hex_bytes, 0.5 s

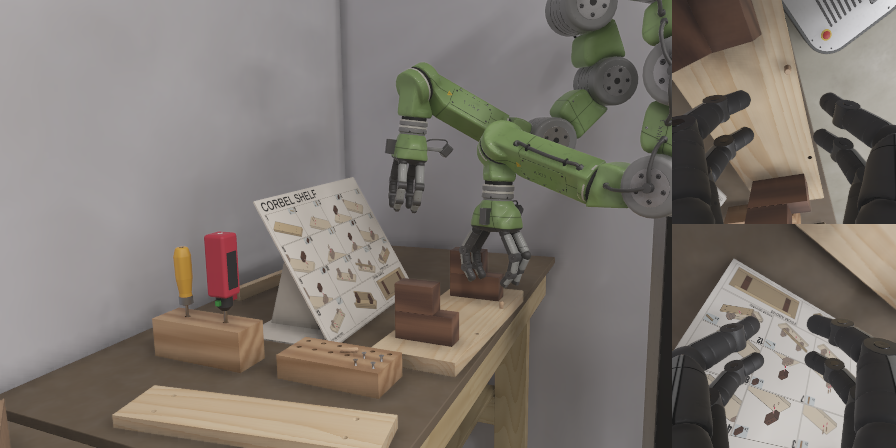R 139 199 1350, -14 99 -1, 9 0 -100, 39, tips 18 -28 147, 18 27 147, -18 27 147, -18 -27 147. L 294 324 1190, -7 100 -6, 70 0 -72, 58, tips 18 37 147, 18 -36 147, -18 -36 147, -18 36 146. Base. Camera 420, -1 17 98, 100 4 0

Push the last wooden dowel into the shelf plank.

800800800800800800B0180080080080080080080080080080080080031C6FE6488A88289DC84A800800800800800800800800800800800800800800800
